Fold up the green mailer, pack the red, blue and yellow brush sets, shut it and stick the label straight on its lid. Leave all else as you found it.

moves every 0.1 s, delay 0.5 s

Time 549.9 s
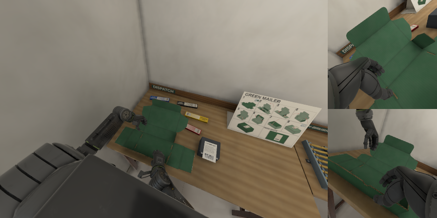C550 R489670300468592523526485595030t513518604i518561605m504561605r490561602l477563592e551629212 L470659347508596474444483419046t513490604i518432605m503431605r490431602l477429592e418615274 E524549

hold
hold
hold
R501499499 L501499498
hold
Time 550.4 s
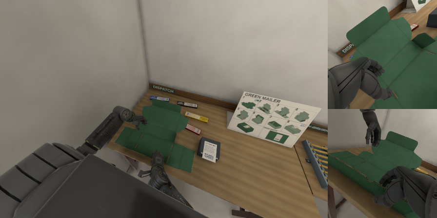C550 R488675301467592523526485595030t513518604i518561605m504561605r490561602l477563592e549629214 L469659348508596474444482419046t513490604i518432605m503431605r490431602l477429592e418614275 E524549

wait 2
Rt500502500i500498500m500497500r500497500l500497500
Rt500504500i500496500m500495500r500495500l500495500
Ri500496500r500495500l500495500
Rt500504500i500496500m500495500r500495500l500495500
Rt500503500i500496500m500495500r500494500l500495500
Rt500503500i500496500m500495500r500494500l500495500
Rt499503500i500496500m500495500r500494500l500495500
Rt499503500i500496500m499495500r500494500l500495500
Rt500504500i500496500m499495500r500494500l500495500
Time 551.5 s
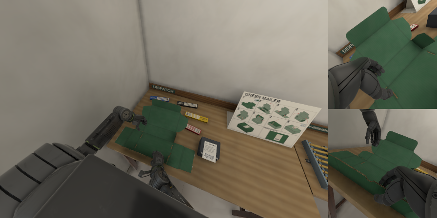C550 R489675301467592523526485595024t513521604i518558605m504556605r490557602l477559592e549629214 L470659347507596474444482419046t513490604i518432605m503431605r490431602l477429592e418614275 E524549

Rt500504500i500495500m500495500r500494500l500495500
Rt500504500i500495500m500495500r500495500l500495500
Rt500504500i500495500m500495500l500496500
Rt500504500i500495500
Rt500504500i500495500m500499500
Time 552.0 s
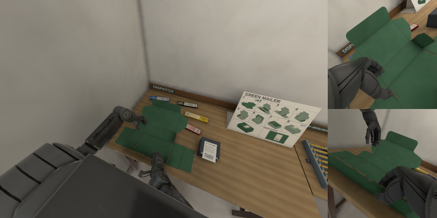C550 R489675301467592523526485595012t512525604i518551605m503549605r490548603l477550592e549629214 L470659347507596474444483419046t513490604i518432605m503431605r490431602l477429592e418614275 E524549

Rt501506498i500497498m501498498r500496499l500496500
Rt502516493i499493496m501495497
Rt503526487i499488493m501491495r501495498
Rt503527486i499487494r501495498
Rl501499500
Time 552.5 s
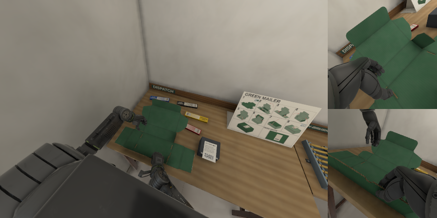C550 R488675301467592523526485595002t513530604i518545605m503543606r490542603l476545592e549629214 L470659347507596474444483419046t513490604i518432605m503431605r490431602l477429592e418614275 E524549

hold
hold
Ri499487493r501495497
hold
R499499497500504500500
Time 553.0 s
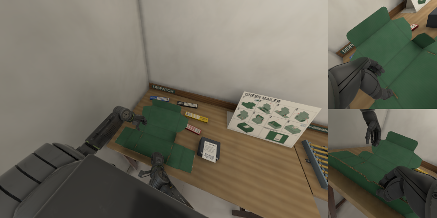C550 R489675301467592523526485595000t513532604i519543605m504542605r489541603l476541592e549629214 L470659347507596474444482419046t513490604i518432605m503431605r490431602l477429592e418614275 E524549

R496499496500509500500
R495500495500514500500e482499496
R495500495500516500500e484499501
R496500496500516500500e488499507
R498500497500516500500t503525487l500498499e491498510
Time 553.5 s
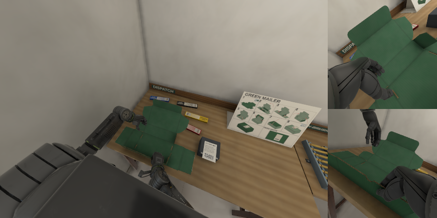C550 R489675301467592523526485595000t513533603i514543604m504542605r489540602l477540592e549629214 L470659347507596474444483419046t513490604i518432605m503431605r490431602l477429592e418614275 E524549

R499499498500512500500 L501499499
hold
hold
hold
hold
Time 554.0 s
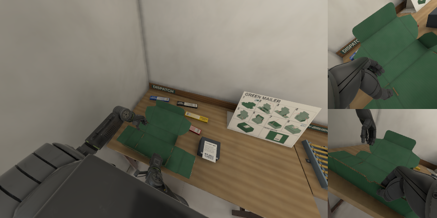C550 R487675300472592528543485589000t512532603i514542604m504542605r489542603l477541592e544628215 L470659347507596474444483419046t513490604i518432605m503431605r490431602l477429592e418614275 E524549

hold
R500500499
hold
R501501502e502500505
R502501504e504500509
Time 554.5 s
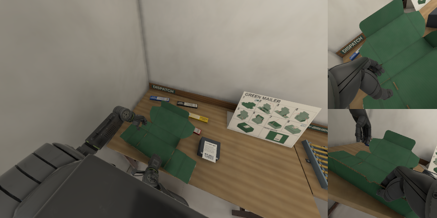C550 R487675300475592531549485586000t512532603i514542604m504542605r489541602l477540592e543628216 L470659347507596474444483419046t513490604i518432605m503431605r490431602l477429592e418614275 E524549

R503501504e504500509
Re503500506
hold
hold
Rt502525488i502486494m500492496
